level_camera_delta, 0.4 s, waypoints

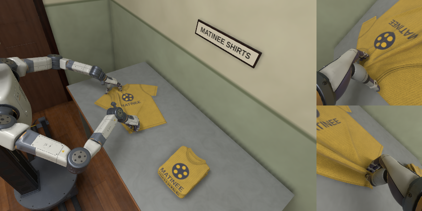R -87 1010 787, 0 100 1, 90 0 44, 2, tips 16 40 123, 21 59 125, 4 57 125, -12 54 121, -28 55 109. L -264 1010 1129, 1 100 0, -89 0 -45, 96, tips 15 12 123, 21 -106 124, 4 -107 125, -13 -107 122, -28 -104 102. Base. Camera 1026, 6 71 70, 100 -8 0

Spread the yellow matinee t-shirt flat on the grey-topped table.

R500502500500500500498t500508497i499495498m500497499r500500500l500501500 L500488500500500501499t500494502i500503501m500506501r500504500l500502501 B500500500
